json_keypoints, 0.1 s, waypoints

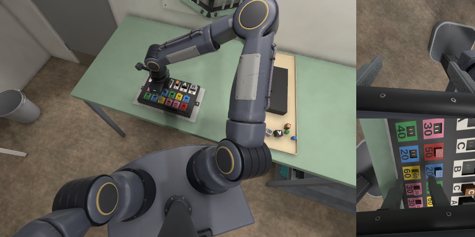R 448 -47 98, -1 0 -100, 83 -56 -1, 41. L 172 461 356, 0 0 -100, 10 -99 0, 110. Base. Head -15 66. Camera 29 -14 744, 39 -11 -91, -26 -97 0
{"right": {"points": [449.0, -47.3, 218.1, 423.0, -29.7, 98.3, 473.6, -64.1, 97.9]}, "left": {"points": [171.6, 460.9, 476.2, 178.3, 396.3, 356.2, 165.2, 525.6, 356.2]}, "base": [0.0, 0.0, 0.000], "head": [-0.260, 1.153]}

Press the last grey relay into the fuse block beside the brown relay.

{"right": {"points": [420.8, -97.3, 236.0, 395.2, -79.9, 116.1, 445.6, -114.6, 115.9]}, "left": {"points": [172.4, 461.1, 476.0, 177.6, 396.3, 356.0, 166.3, 525.9, 356.0]}, "base": [0.1, -0.2, 0.000], "head": [-0.255, 1.148]}
